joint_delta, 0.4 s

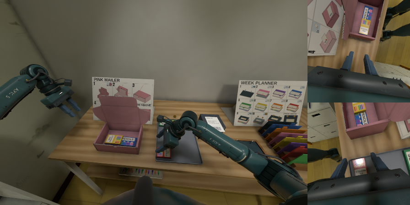R joints 33 33 -47 112 -118 77 -27, 411 -53 86, 10 52 -85, 99 -16 2, 70. L joints 69 49 -52 65 -91 103 -86, 536 356 208, -5 -34 -94, -99 16 0, 32. Torso joints 430. Base. Head -4 38. Camera 115 -7 571, 79 -6 -61, -7 -100 0

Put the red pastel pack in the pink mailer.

R453576531529544464452500 B500500500
